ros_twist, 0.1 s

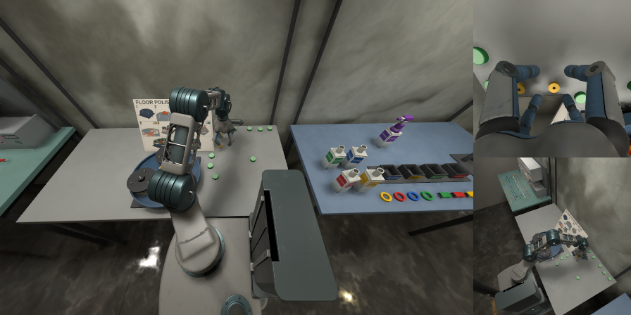R 14 -582 61, 0 1 -100, 74 67 1, 68, tips 0 -44 157, 43 0 157, 0 43 158, -43 0 157. Base. Head -90 52. Camera -60 88 744, 0 -62 -79, -100 0 0

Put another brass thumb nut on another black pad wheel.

twist: {linear: {x: -0.001, y: 0.019, z: -0.092}, angular: {x: 0.00, y: 0.00, z: 0.00}}
gripper: {position: 0.068}
thumb: {thumb_x: 0.000, thumb_y: 0.000, thumb_z: 0.000}
index: {index_x: 0.000, index_y: 0.000, index_z: 0.000}
middle: {middle_x: 0.000, middle_y: 0.000, middle_z: 0.000}
ring: {ring_x: 0.000, ring_y: 0.000, ring_z: 0.000}
cmd_vel: {linear: {x: 0.000, y: 0.000}, angular: {z: 0.00}}
head: {pan: 0.00, tilt: 0.00}
